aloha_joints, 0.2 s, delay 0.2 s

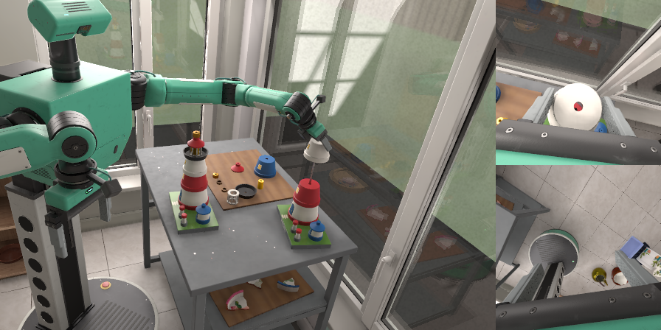R joints 142 73 -119 125 -67 99 -130, 413 -359 427, 0 0 -100, 0 -100 0, 110. L joints 80 53 -69 89 -139 96 78, 728 475 357, 43 52 -74, 77 -64 0, 72. Torso joints 711. Base. Camera 874 -805 945, -27 83 -50, 93 36 11
[1.398, 0.917, -1.205, 1.553, -2.421, 1.679, 1.355, 0.66, 2.474, 1.270, -2.080, 2.182, -1.163, 1.725, -2.265, 1.00, 0.711, 0.000, 0.000, 0.000]

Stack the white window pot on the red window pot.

[1.323, 0.923, -1.223, 1.559, -2.456, 1.614, 1.404, 0.60, 2.474, 1.270, -2.080, 2.182, -1.163, 1.725, -2.265, 1.00, 0.711, 0.000, 0.000, 0.000]
